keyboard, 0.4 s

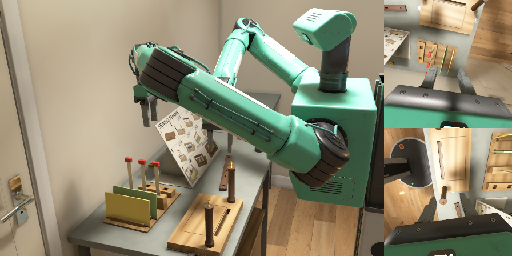R 78 533 1226, 0 100 0, -97 0 24, 53. L -147 413 1195, 0 100 1, -34 1 -94, 46. Base. Camera 802, -1 35 94, 100 3 0

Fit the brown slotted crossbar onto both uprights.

R> d18 f40 w111 q2 L> w1
